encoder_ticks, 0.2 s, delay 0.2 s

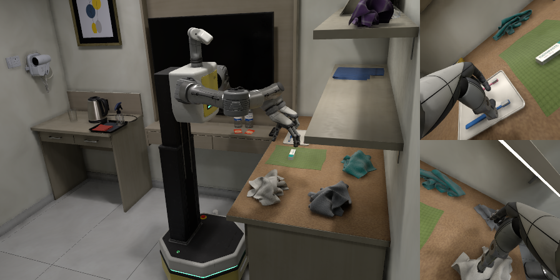R joints 80 54 -75 119 -126 90 -81, 554 -130 211, 0 0 -100, 96 -28 0, 104, tips 9 -10 133, 25 112 135, 7 113 135, -11 113 131. L joints -6 47 -9 132 27 -76 35, 481 386 80, 0 0 -100, -100 0 0, 12, tips 16 -30 122, 18 -69 123, 7 -47 79, -11 -43 71. Torso joints 765. Base. Camera 884 -1787 887, -37 85 -36, 92 38 -7
2960,2659,1197,3402,609,3075,1129,104,9,-10,133,25,112,135,7,113,135,-11,113,131,1980,2584,1940,3555,2351,1180,2441,12,16,-30,122,18,-69,123,7,-47,79,-11,-43,71,765,0,0,2048

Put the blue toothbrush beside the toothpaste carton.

2961,2659,1197,3401,609,3076,1129,104,9,-10,133,25,112,135,7,113,135,-11,113,131,1944,2611,1988,3531,2395,1227,2406,12,16,-30,122,18,-70,124,7,-47,81,-11,-44,71,765,0,0,2048
